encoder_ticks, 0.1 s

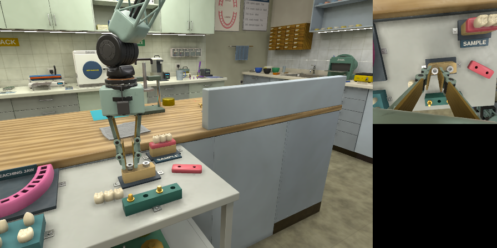R joints -41 45 97 0 38 -126, 646 532 77, 0 0 -100, -22 -98 0, 22. Torso joints 165. Camera -17 657 408, 85 -43 -31, -45 -89 -1
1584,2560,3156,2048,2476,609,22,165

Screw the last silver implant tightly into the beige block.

1584,2562,3156,2048,2474,848,0,164
